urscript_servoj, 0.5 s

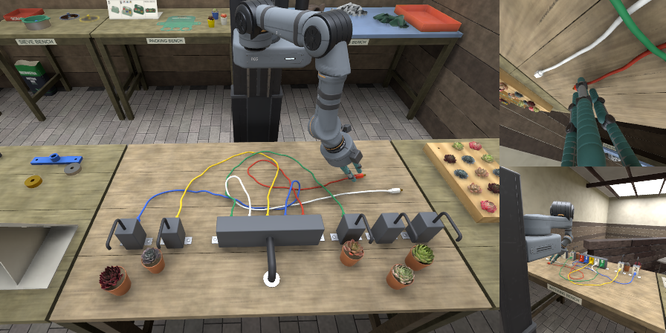R joints 9 -42 75 99 -68 -39 110, 471 327 34, -12 56 -82, 17 -80 -58, 28. Torso joints 906. Base. Camera 1082 -66 719, -69 2 -72, 3 100 0
servoj([0.1594, -0.7244, 1.3104, 1.7297, -1.1795, -0.6809, 1.9178])
rq_move(199)
set_torso([0.906])
set_base([0.000, 0.000, 0.0000])

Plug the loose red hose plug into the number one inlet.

servoj([0.1334, -0.7160, 1.3571, 1.6830, -1.1701, -0.6784, 1.9181])
